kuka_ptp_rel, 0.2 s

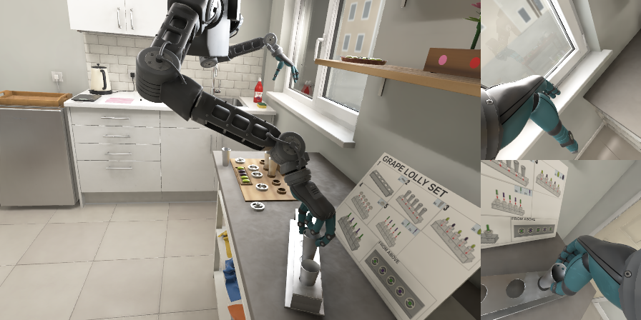R joints -12 57 -9 88 21 -45 60, 449 -574 131, 0 -1 -100, 80 -61 1, 36, tips 15 18 125, 24 68 125, 7 68 126, -10 43 56. L joints -45 39 55 133 64 -74 -3, 323 499 384, 0 0 -100, -100 0 0, 96, tips 15 12 123, 21 -106 124, 4 -106 125, -13 -107 122. Torso joints 635. Base. Camera 334 -1195 553, -12 92 -37, 98 16 8

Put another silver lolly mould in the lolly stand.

R: PTP_REL {A1 2.09, A2 -2.58, A3 -1.76, A4 -3.72, A5 -1.97, A6 1.85, A7 -0.77}
R: GRIP(20.7)
L: PTP_REL {A1 0.00, A2 -0.01, A3 -0.05, A4 0.02, A5 -0.03, A6 0.02, A7 0.04}
